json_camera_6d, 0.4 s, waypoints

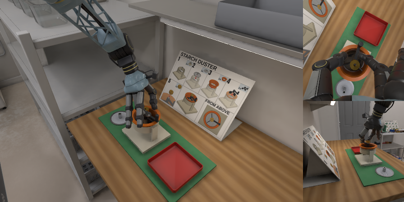R -5 35 801, 40 85 35, -46 52 -72, 30, tips 0 -30 176, 30 124 157, 0 23 177, -30 122 160. Camera 686, 0 -79 -61
{"arm": {"position": [-0.005, 0.035, 0.801], "rotation": [0.795, -0.131, -0.593, -0.456, 0.517, -0.725], "gripper": 0.030, "thumb": [0.000, -0.030, 0.176], "index": [0.030, 0.124, 0.157], "middle": [0.000, 0.023, 0.177], "ring": [-0.030, 0.122, 0.160]}}

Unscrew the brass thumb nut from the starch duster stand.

{"arm": {"position": [-0.029, 0.039, 0.793], "rotation": [0.794, -0.130, -0.594, -0.455, 0.520, -0.723], "gripper": 0.034, "thumb": [0.000, -0.030, 0.176], "index": [0.030, 0.124, 0.158], "middle": [0.000, 0.027, 0.178], "ring": [-0.030, 0.126, 0.156]}}
